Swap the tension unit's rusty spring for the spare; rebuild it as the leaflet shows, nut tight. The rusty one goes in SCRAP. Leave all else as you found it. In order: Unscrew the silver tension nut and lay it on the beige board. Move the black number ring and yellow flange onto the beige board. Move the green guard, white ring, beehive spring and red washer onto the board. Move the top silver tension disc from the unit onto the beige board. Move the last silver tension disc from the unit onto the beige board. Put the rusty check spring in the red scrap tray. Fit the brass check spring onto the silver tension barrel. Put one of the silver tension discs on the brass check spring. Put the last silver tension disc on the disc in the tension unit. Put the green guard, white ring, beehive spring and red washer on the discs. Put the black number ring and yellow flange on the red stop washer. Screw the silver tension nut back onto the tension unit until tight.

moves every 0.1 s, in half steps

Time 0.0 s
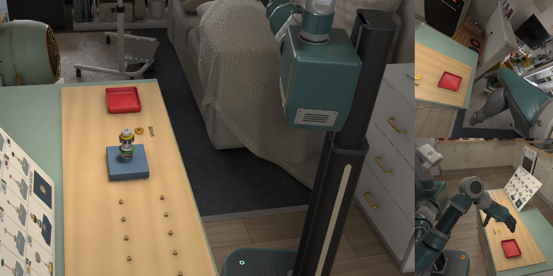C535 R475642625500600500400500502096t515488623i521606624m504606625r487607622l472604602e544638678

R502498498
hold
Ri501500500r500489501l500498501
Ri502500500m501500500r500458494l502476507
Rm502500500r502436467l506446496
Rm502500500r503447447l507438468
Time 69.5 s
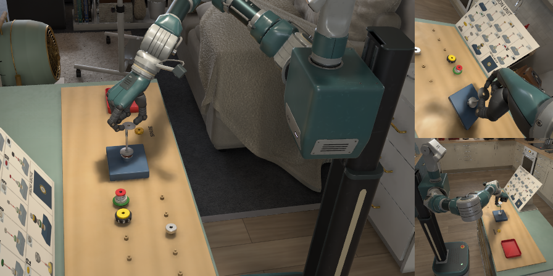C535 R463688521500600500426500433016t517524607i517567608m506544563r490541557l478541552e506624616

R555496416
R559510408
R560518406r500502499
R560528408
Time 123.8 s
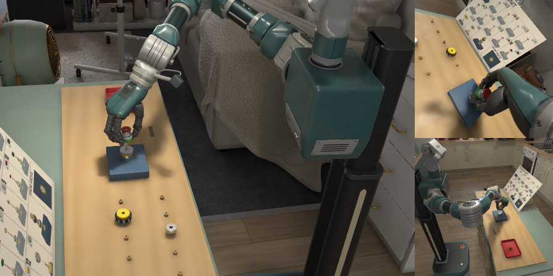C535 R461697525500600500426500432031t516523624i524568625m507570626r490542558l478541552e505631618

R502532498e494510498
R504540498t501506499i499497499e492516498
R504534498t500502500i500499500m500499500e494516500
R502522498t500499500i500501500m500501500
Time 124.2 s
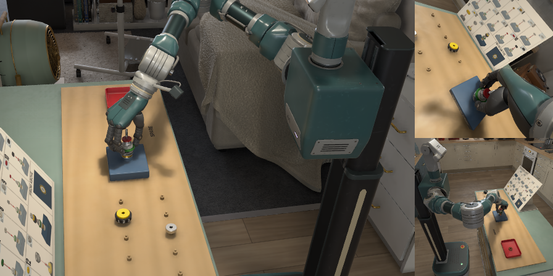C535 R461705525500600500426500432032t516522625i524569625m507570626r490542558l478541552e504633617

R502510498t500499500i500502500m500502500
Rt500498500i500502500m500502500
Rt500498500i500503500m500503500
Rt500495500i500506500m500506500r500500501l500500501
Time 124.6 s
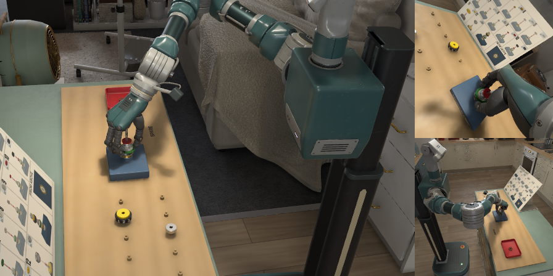C535 R461705525500600500426500432037t516520625i524572625m507573626r490542558l478541552e503634617

Rt500494500i500508500m500507500r500499504
Rl501497503
Rt499498500r500500504l501498505
Rr500501503
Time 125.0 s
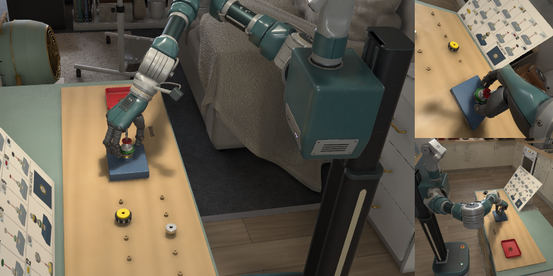C535 R461705525500600500426500432049t515515625i524579625m507579626r490541562l479538556e503634617

Rr500500502
R502498498r500500502l500500502
R502488498
R502470498r500499502
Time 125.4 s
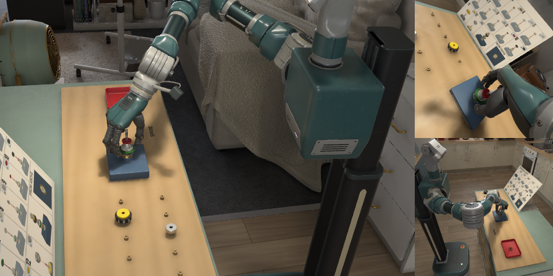C535 R461704525500600500426500432049t515515625i524579625m507579626r490541565l479539559e503634617

R502448500
R502424500
R502418492t500501500m500499499
R505432480e505466486
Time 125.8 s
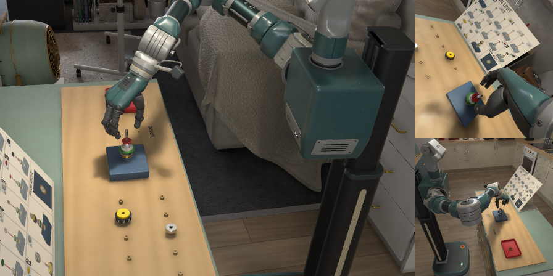C535 R461689524500600500426500432049t515515625i524579625m507579625r490540566l479539559e506628618

R506456454500500500500e489468466
R507480424e470474441
R510500402e457482418
R510514392e455488406
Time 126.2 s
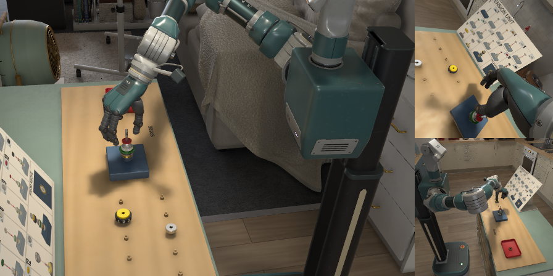C535 R462686508500600500426500432048t515515625i524579625m507578625r490540566l479539559e501622606

R512526392e458496402
R512534394e462506400
R510542398e466516403
R510554406e470526407
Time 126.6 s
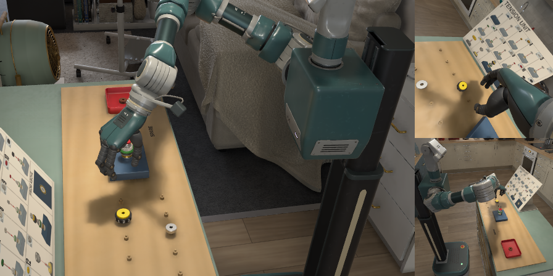C535 R464694486500600500426500432048t515515625i524579625m507578625r490540566l479539559e493623584

R509558422
R508560444
R505552466
R505540484
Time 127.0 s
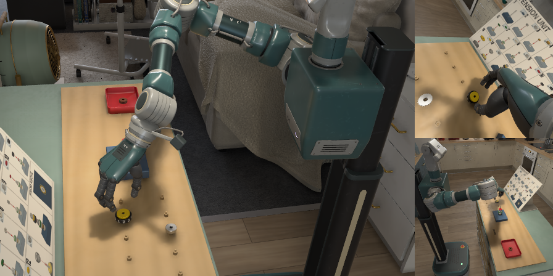C535 R464706475500600500426500432048t515515625i524579625m507578625r490540566l479539559e488629571

R504524494
R502512498
R502506498
hold
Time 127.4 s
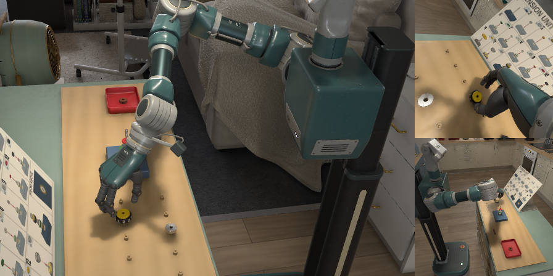C535 R465708475500600500426500432048t515515625i524579625m507578625r490540566l479539559e488631570

hold
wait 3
R504512500
R506524502
R504532502
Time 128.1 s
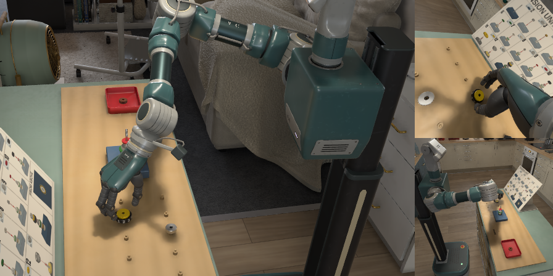C535 R465712475500600500426500432048t515515625i524579625m507578625r490540566l479539559e487633570

R502530500t500503500i500497500m500498500
R502524498t500505500i500495500m500495500
R502514498t500505500
R504506498t500505500i500495500m500496500
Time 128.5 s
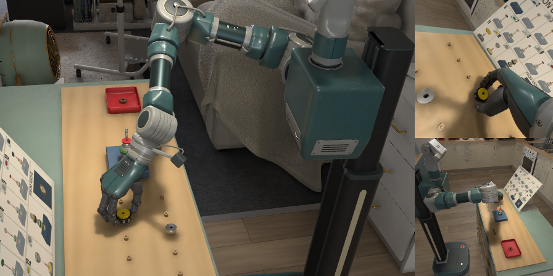C535 R465716475500600500426500432039t515520625i524574625m507574625r490540566l479539559e486636569

Rt500505499i500495500m500496500
Rt500505499i500495500m500496500
Rt500504500i500495500m500496500
Rt500498500i499495500m499500500
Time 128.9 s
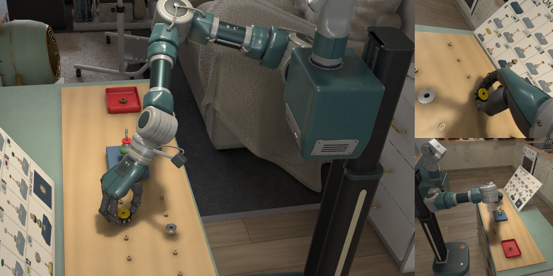C535 R465716475500600500426500432031t515523624i524569625m507570625r490540566l479539559e486636569

Rt500501500i499499500m500499500
R502496498t501506498i499499499m500498499r500500498l500501499
R502482500r500500497l501500497
R502462500t500506499
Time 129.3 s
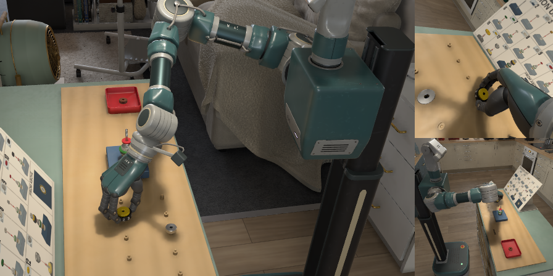C535 R465714476500600500426500432031t516524624i524569625m507570625r491540564l479539557e487635569

R500436508t500504500i500497500m500497500r500500497l501500497
R499414520r500500497
R498408540e522446549
R498414558e528448565
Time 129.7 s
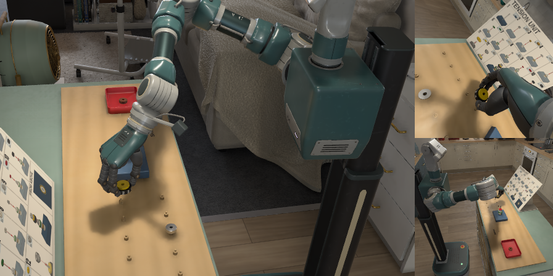C535 R464696482499600500426499432031t515523624i524569625m507570625r491540561l479539555e490626576

R495426576t500505499r499501499l500501499
R495440586t500507499i500497500m500496499
R492454594t500508499r499501498l500501499
R492466600i500496499r500501498l500501499
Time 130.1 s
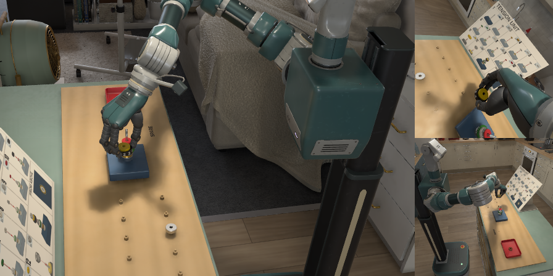C535 R463684501500600499426499432030t515524624i524568626m507570626r490541559l479540554e497620595

R492480602l500501498
R494492598i499496499r500501498e541516586
R495502582e537516571
R498508564
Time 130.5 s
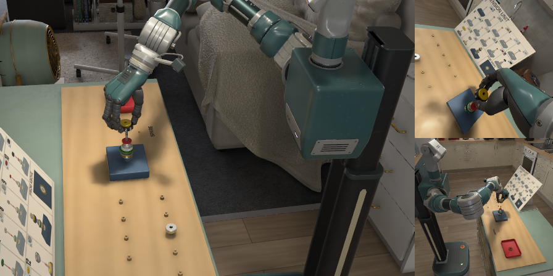C535 R461683521500600499426499432030t515524625i524568626m507570626r490542557l478541552e505623614

R498516542
R499518522
R500514508
R502506502
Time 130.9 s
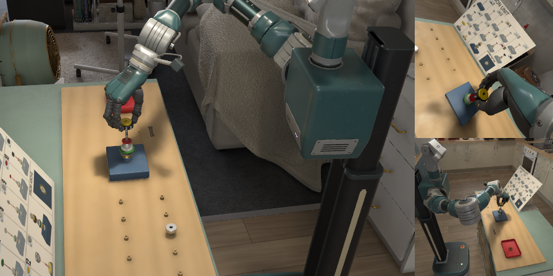C535 R461687526500600500426500432030t515524625i524568626m507570626r490542557l478541552e508626619

hold
hold
R502500498
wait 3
R502500496
R504504496
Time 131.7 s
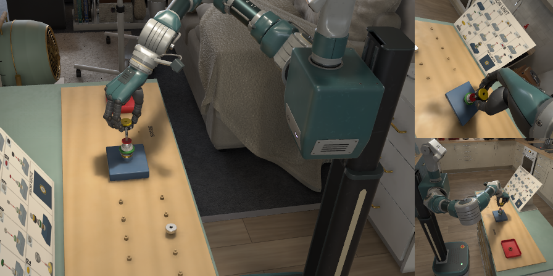C535 R461687526500600500426500432030t515524625i524568626m507570626r490542557l478541552e508627619

R504508496
R502510498
R502510498
R502510498
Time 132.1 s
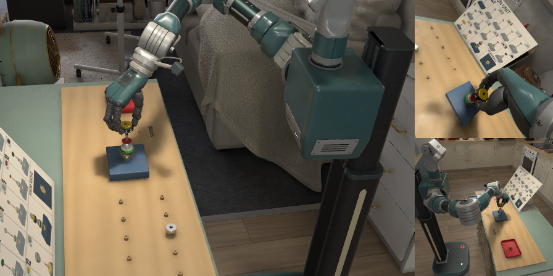C535 R461689525500600500426500432030t515524625i524568626m507570626r490542557l478541552e507627619

hold
R504502498
hold
R502500498
hold
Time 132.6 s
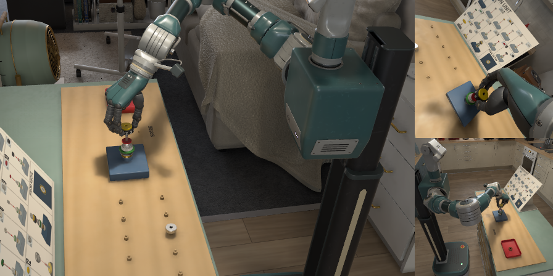C535 R461690525500600500426500432030t515524625i524568626m507570626r490542557l478541552e507628619

R502504498
R502510498
R502514498
R502514498
